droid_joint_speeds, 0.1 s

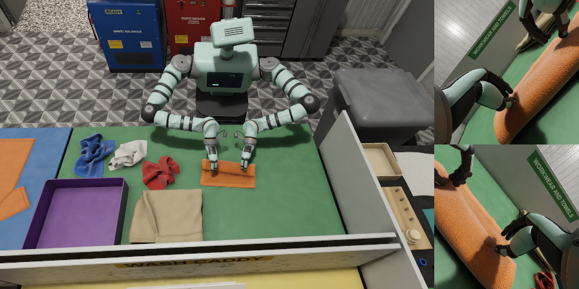R joints 82 45 -72 113 58 -97 113, 564 -56 849, 21 -1 -98, 97 10 21, 22, tips 13 22 105, 18 57 106, 4 57 105. L joints 99 56 -103 122 34 -81 130, 562 94 845, 43 -3 -90, -88 21 -42, 7, tips 13 -30 104, 18 -50 105, 3 -50 105. Torso joints 162. Base. Camera 1213 -97 1953, -58 5 -81, 1 100 5

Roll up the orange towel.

[0.05, 0.00, 0.03, -0.05, 0.20, 0.00, -0.08, 0.71, 0.000, 0.000, 0.000, 0.000, 0.000, 0.000, 0.000, 0.000, 0.000, 0.24, 0.02, -0.01, -0.17, 0.64, 0.49, -0.49, 0.93, 0.000, 0.000, 0.000, 0.000, 0.000, 0.000, 0.000, 0.000, 0.000, 0.001, 0.000, 0.000, 0.00]
